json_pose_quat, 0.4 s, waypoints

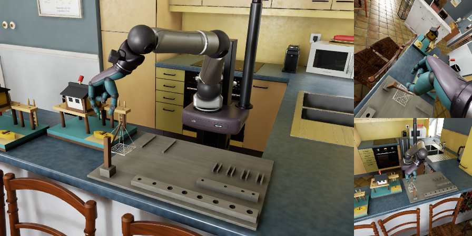R 683 -123 207, 5 0 -100, 12 -99 1, 18, tips 15 22 124, 16 67 125, 6 43 74, -10 40 66, -21 39 59. Base. Camera 1315 393 496, -85 -37 -36, -41 91 3
{"arm": {"position": [0.683, -0.123, 0.207], "rotation": [0.003, 0.998, 0.060, 0.027], "gripper": 0.018, "thumb": [0.015, 0.022, 0.124], "index": [0.016, 0.067, 0.125], "middle": [0.006, 0.043, 0.074], "ring": [-0.010, 0.040, 0.066], "little": [-0.021, 0.039, 0.059]}, "base": [0.000, 0.000, 0.000]}

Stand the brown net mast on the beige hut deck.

{"arm": {"position": [0.701, -0.097, 0.170], "rotation": [0.001, 1.000, 0.008, 0.028], "gripper": 0.013, "thumb": [0.015, 0.025, 0.124], "index": [0.015, 0.069, 0.125], "middle": [0.006, 0.043, 0.075], "ring": [-0.010, 0.041, 0.066], "little": [-0.020, 0.039, 0.060]}}
